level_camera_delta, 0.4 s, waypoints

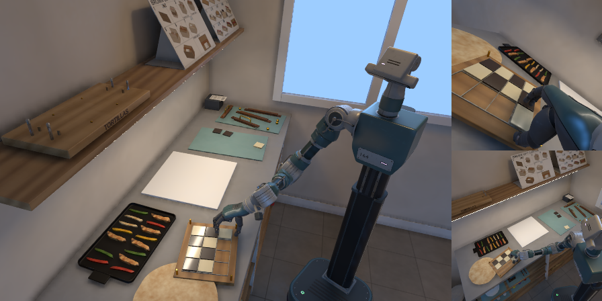R 38 964 918, -19 98 -10, -98 -18 11, 63, tips 15 8 125, 24 85 126, 7 86 125, -10 40 63, -22 40 57. Base. Camera 1009, 2 53 84, 100 -3 0

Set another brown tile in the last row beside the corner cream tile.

R494494503500500500499t500500500i500500500m500500500r500500503l500500501 B500500500
